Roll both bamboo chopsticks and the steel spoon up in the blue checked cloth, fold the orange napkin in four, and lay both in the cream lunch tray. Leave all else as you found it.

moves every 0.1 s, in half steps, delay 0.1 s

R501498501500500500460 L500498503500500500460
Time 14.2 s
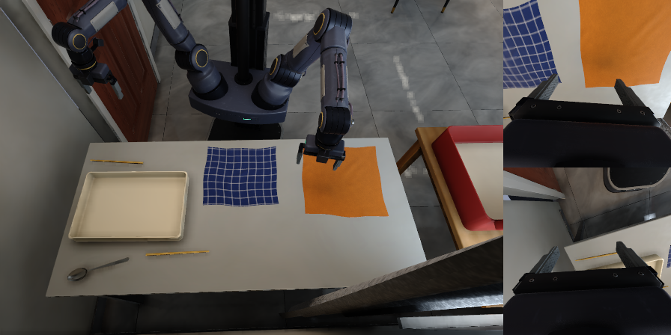C561 R372692438500600500598500480110e409628507 L557705374500600500598500481110e563633451

R507502501500492500460 L487502494500508500460
R517510496500482500460 L467510483500520500460
R528518493500468500500 L442518469500534500460
R538522488500458500460 L426522460500546500460
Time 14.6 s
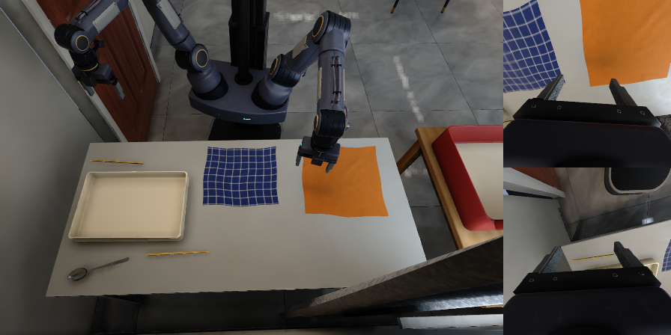C561 R374694438500600500599500489095e410628507 L553706372500600500596500472082e562634449

R543526488500452500460 L410526454500554500460
R545528486500450500460 L408528452499556501467
R547528486500448500468 L407528451499556501500
R545526486499450499500 L411526452499554499500
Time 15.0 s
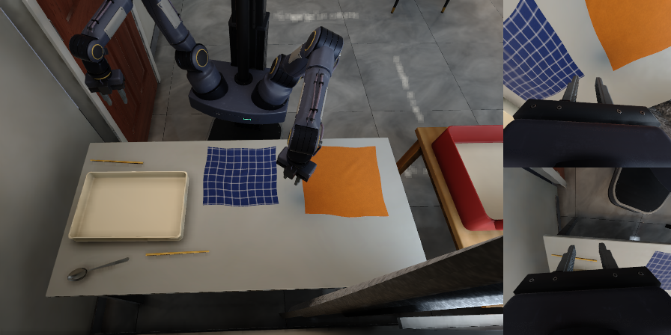C561 R383700434500600501597500524037e410628507 L535712362500600500578500438027e556639438

R546526488499450499500 L408526452499554499500
R546528488500450500500 L408526452499554501500
R546528488500448500500 L408528452499554501500
R546528488500448500500 L411528452500554500500
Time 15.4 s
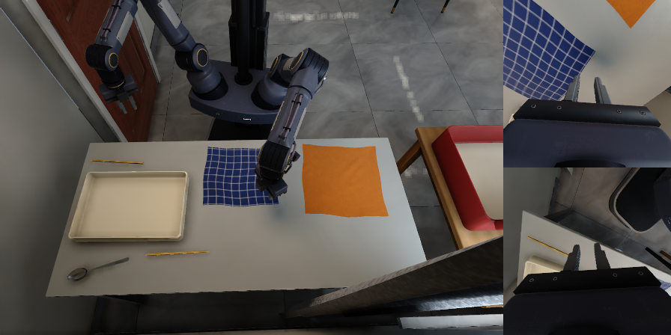C561 R392706431500600500582500557027e409628506 L515717352500600500548500412027e546648426

R545528486500450500500 L423522460500546500500
R546526485500450500500 L443516470499534501500
R546526488499450499500 L465510482499522501500
R546528488499450499500 L487504494
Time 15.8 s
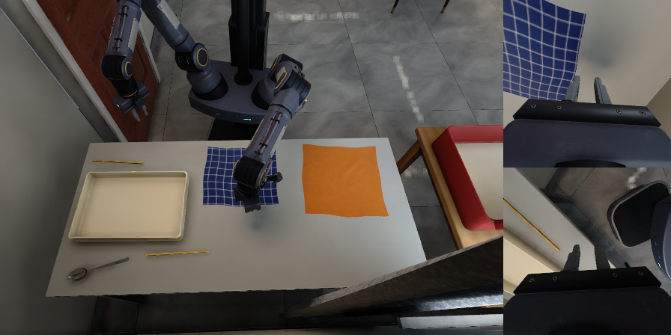C561 R402712428500600501556500583027e408628503 L500722344500600501520501402027e534660416

R546528488500450500500
R547528486500448500500
R545526486500450500500
R545526486500450500500
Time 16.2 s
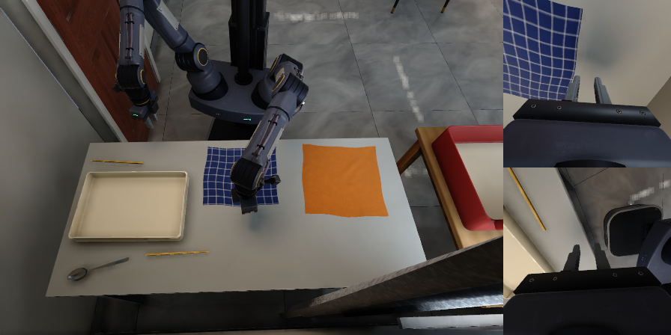C561 R411718425500600500522500597027e407629498 L500723344500600500518500402027e533662415

R539522489499458499500
R531518493499468499500
R517508496499482501500
R507502498499492501500
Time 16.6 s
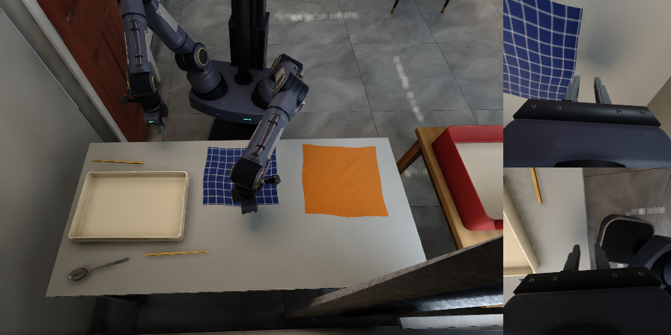C561 R418722422500600500495500600027e406630493 L500723344500600500518500402027e533662415

hold
hold
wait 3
R502498504 L500496503
hold
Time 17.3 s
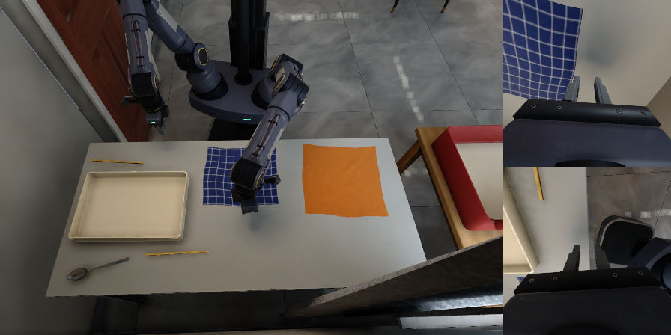C561 R418722422500600500493500600027e406630492 L500723344500600500518500402027e533662415

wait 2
L501500501
hold
R500500500e495496493 Le501494499
Re494490489 Le503488497
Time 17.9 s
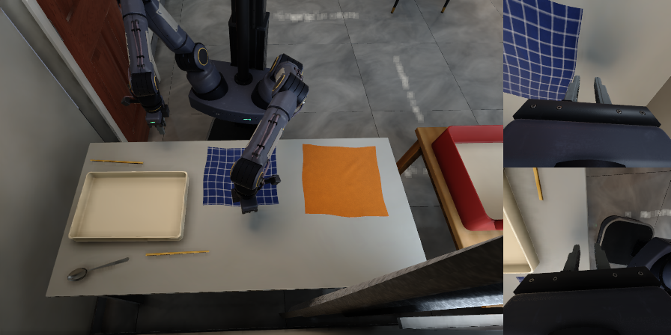C561 R418722422500600500493500600027e406630493 L500722344500600500518500402027e533662415

Re495484488 Le503484497
Re496482486 Le504484496
Re496478483 L501500501e504480496
Re493476481 Le503476494
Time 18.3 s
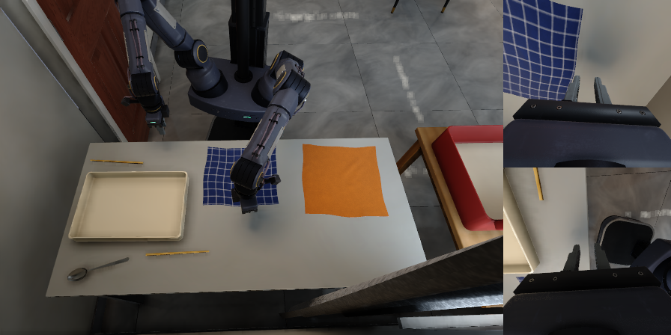C561 R418722422500600500493500600027e405627491 L500722344500600500518500402027e533658415

Re493472478 Le503474494
Re494470476 Le503472494
Re494468473 Le501470493
Re491468471 L500500503e501470493
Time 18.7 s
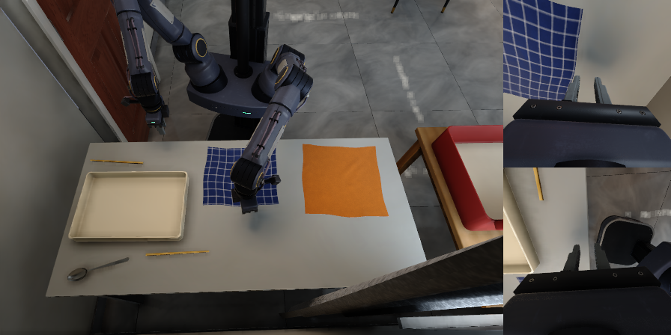C561 R418722422500600500493500600027e404621487 L500722344500600500518500402027e534653414

Re491470471 Le502470491
Re491470471 Le502472491
Re493470469 Le500474492
Re494470468 Le498472490
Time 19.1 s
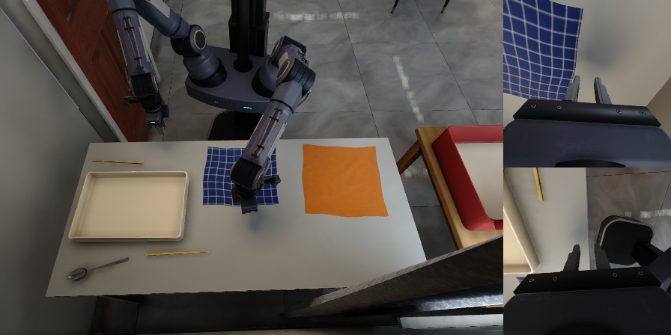C561 R418722422500600500493500600027e403615482 L500723344500600500518500402027e535646412

Re494472468 Le498474490
Re494474468 Le498476490
Re494476471 L501498501e500478492
Re496478472 Le500480492
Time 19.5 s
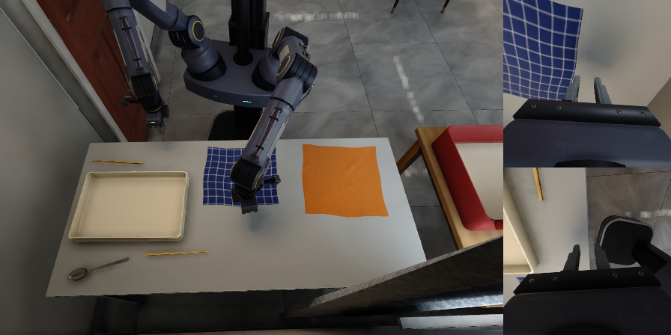C561 R418723422500600500493500600027e401608475 L500723344500600500518500402027e534640410

Re496482475 Le498484493
Re497484479 Le497486494
Re499488483 Le498490496
R501496501e499490486 L500496503e498492496
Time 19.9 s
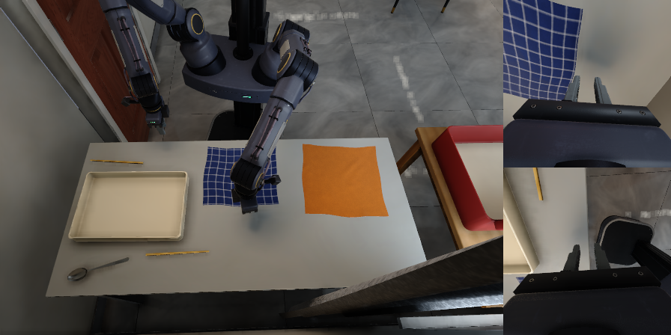C561 R418723422500600500493500600027e400604470 L500723344500600500518500402027e534636409

Re499494489 Le498494496
hold
hold
hold
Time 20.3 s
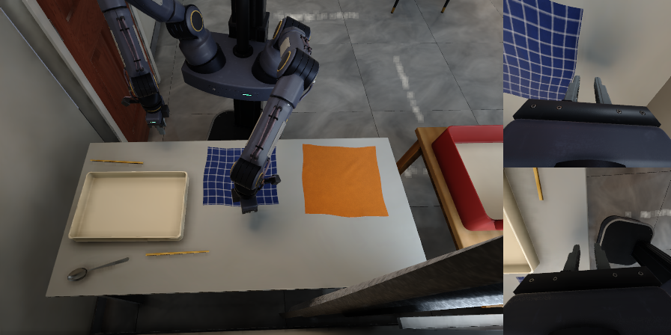C561 R418723422500600500493500600027e400602468 L500723344500600500518500402027e534634409

hold
B501499500
B507495497
B519489492
B531481486
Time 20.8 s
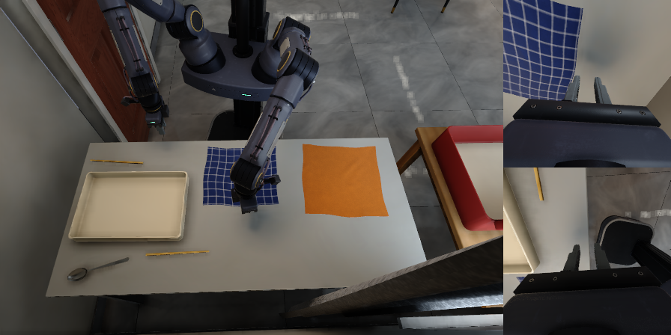C561 R418722422499600500493500600027e399603468 L499722344500600500518500402027e533634408

B542474482
B549468479
B551467478
L500496503 B551467478
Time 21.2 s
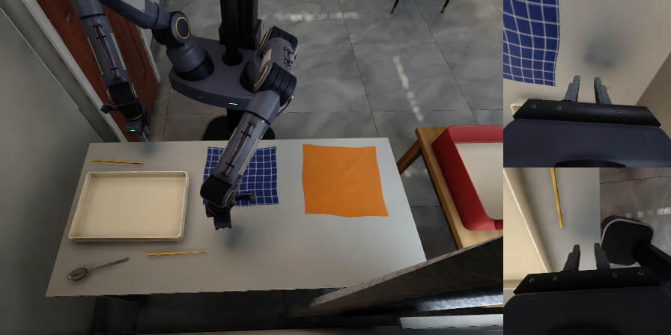C561 R400722411500600500498500600027e384603458 L477723329500600500513500401027e515635392

B548469479
B543472481
B533479485
B521487491
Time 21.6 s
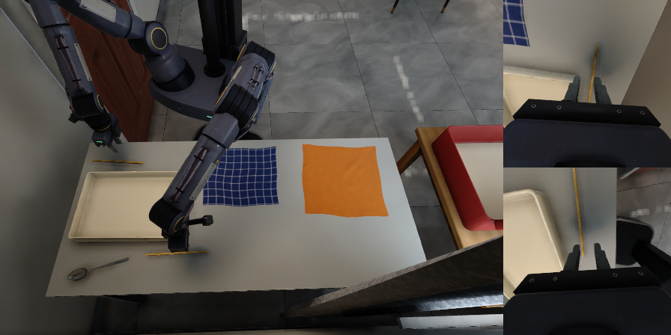C561 R377723401500600500504500600027e365602449 L449722314500600500507500400027e491634374

hold
R506496503500500500500
R503498503
hold
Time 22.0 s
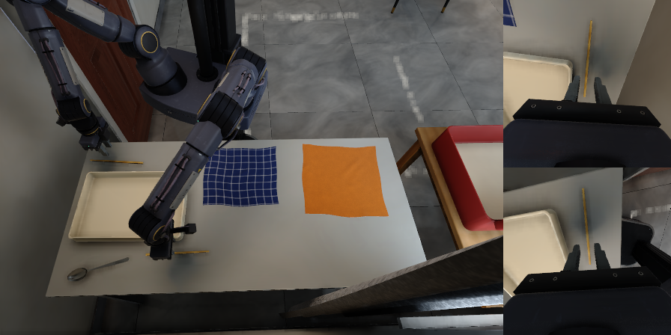C561 R372722398500600500506500600027e359602446 L442722310500600500506500400027e485634370

hold
hold
hold
R501502501 L501502501
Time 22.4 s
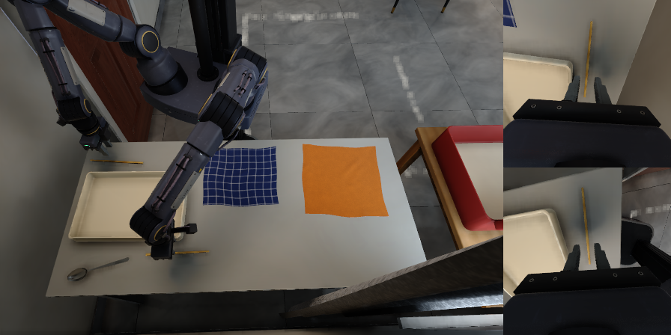C561 R371722398500600500506500600027e359603446 L442722310500600500506500400027e484634370

R501524501 L500524500
R500550500 L499548501
R499570501 L497570500
R500578503 L499580501
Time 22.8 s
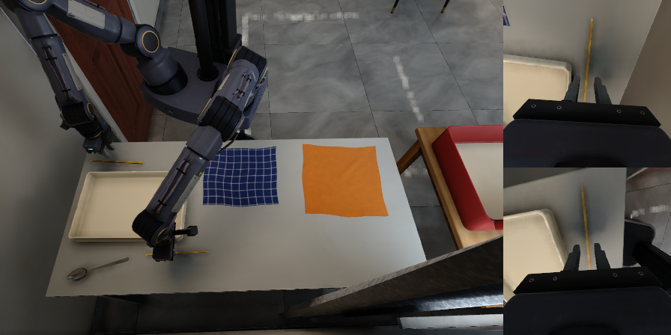C561 R371729398500600500506500600027e359605442 L442729310500600500506500400027e484637369

R500570503 L500572500
R501556501500498500473 L501556501497500500473
R501534501 L501532501
R501514501 L500514503
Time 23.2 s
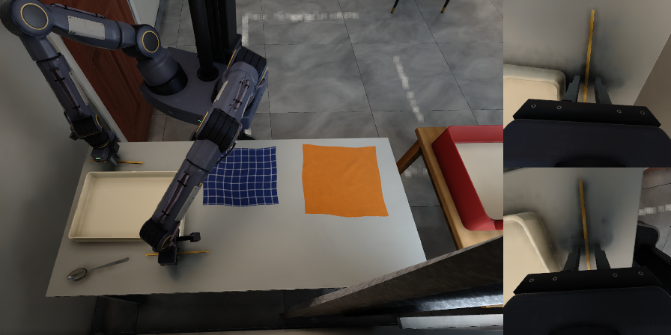C561 R371743398500600501505499600027e358614432 L442743310500600500505500400027e482646366

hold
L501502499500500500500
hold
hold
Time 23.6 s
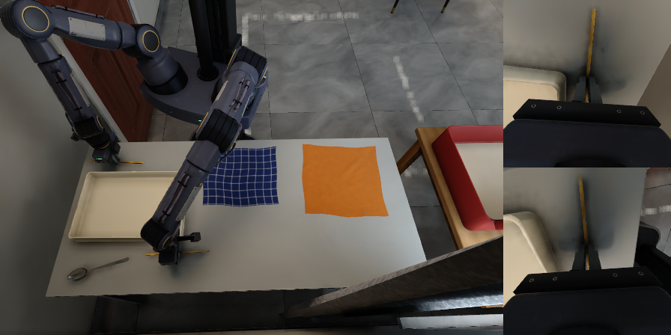C561 R371744398500600500505500600005e358615430 L441744310500600500505500400005e481647366

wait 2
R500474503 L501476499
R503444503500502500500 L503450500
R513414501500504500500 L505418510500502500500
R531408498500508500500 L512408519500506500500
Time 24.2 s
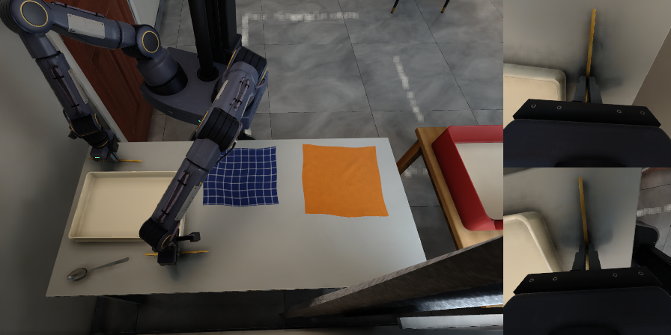C561 R371739398500600500506500600005e358611434 L442739310500600500505500400005e482644367

R566432492500518500500 L532426545500514500500
R599470489500528500500 L555464571500522500500
R617492484500534500500 L568488586500528500500
R617496484500534500500 L568496588501528501500
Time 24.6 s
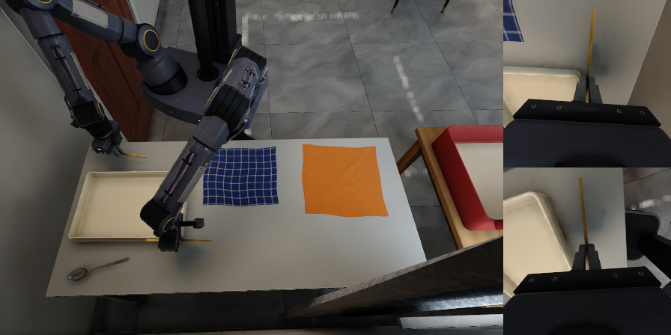C561 R381726397500600500515500599006e365603438 L446726316500600499498499400005e490628372

R617498484500534500500 L567498590503528500500
R620498484500534500500 L569498591501530499500
R618500485499534499500 L569498591501530499500
R610498486499532499500 L566500591500530500500
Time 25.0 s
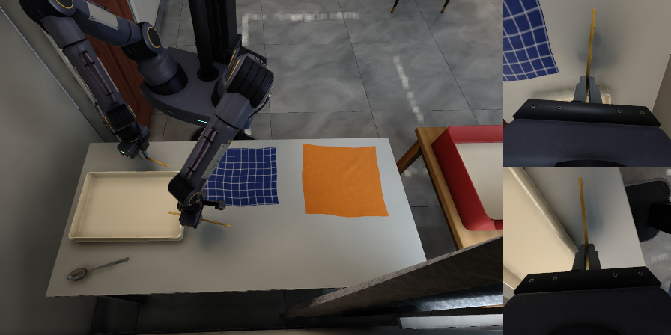C561 R408725392499600500541500591005e381602429 L462725336500600500475500403005e503615380

R589498488500528497500 L564500590500528500500
R566498492501520499500 L566498589501528499500
R535500497500512500500 L566498589501530499500
R513500501 L561498585500528500500
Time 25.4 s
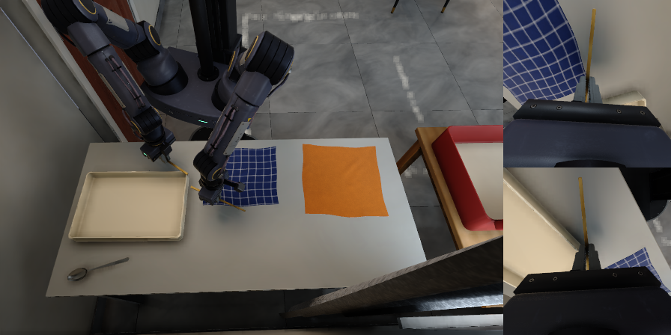C561 R427725389500600500558500581005e394603423 L476725354500600499456499410005e513606389

R499498501499500499500 L549498568500522500500
L535498551501516499500
L520498529
hold
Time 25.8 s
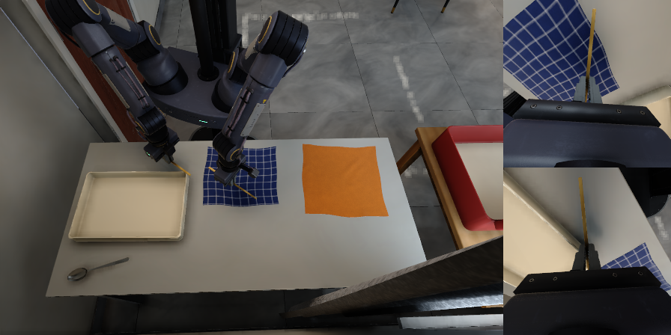C561 R429725389500600500560500580005e396603423 L487725368500600499441499419005e520601397

hold
hold
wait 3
L497500503
hold
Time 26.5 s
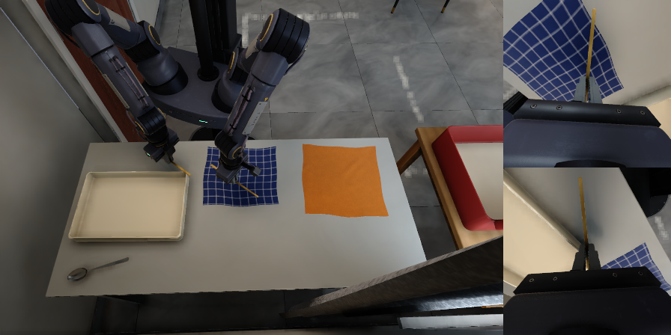C561 R428725389500600500560500580005e396603423 L488725369500600500441500419005e520601398

hold
L499498501
hold
B500500503
B500500511
B500500524
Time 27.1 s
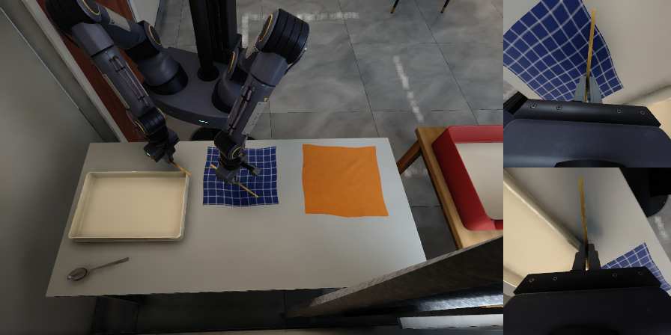C561 R429725389500600500559500580005e396603423 L488725369500600500441500419005e520601397

B500500537
B500499549
B500499558
B500499567
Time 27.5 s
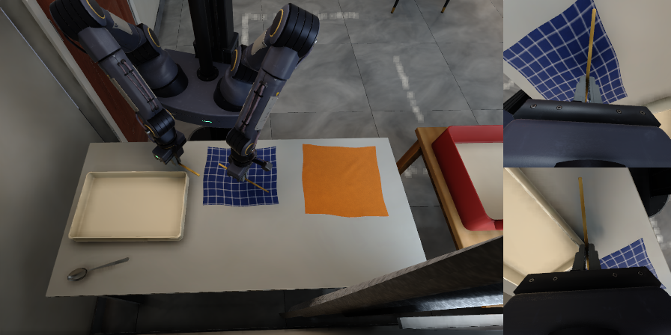C561 R437725387500600500551500586005e401603417 L498725373500600500449500414005e528601404

B500500572
B500500578
B500500579
B500499582
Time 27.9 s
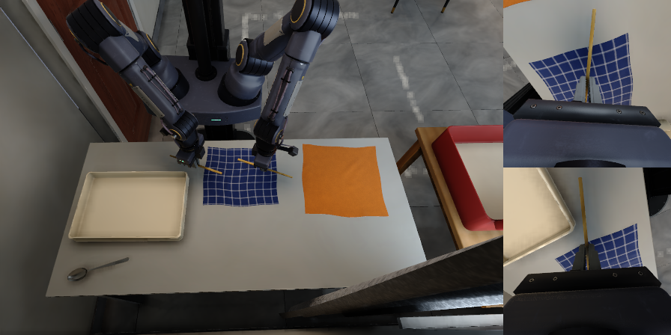C561 R456725385500600500533500594005e414603407 L518725383500600500467500405005e541601420

B500499580
B500499574
L499498501 B500500567
B500500559
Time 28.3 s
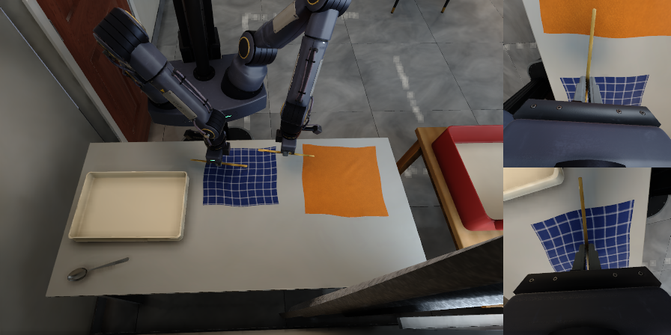C561 R476725387500600500510500599005e431603399 L537725400500600500490500400005e551601441

B500500550
B500499539
B500499525
B500500514
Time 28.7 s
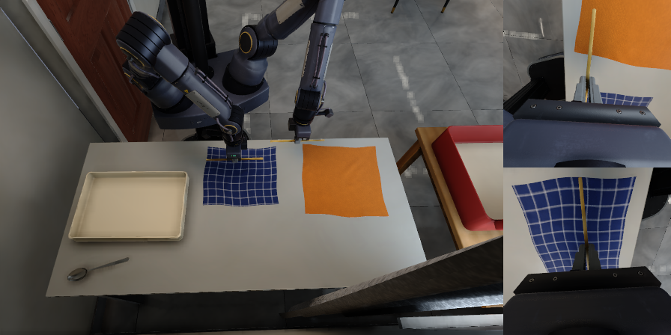C561 R489725391500600500496500600005e442603396 L548725413500600500505500400005e555601455

hold
hold
hold
R503524503500506500500
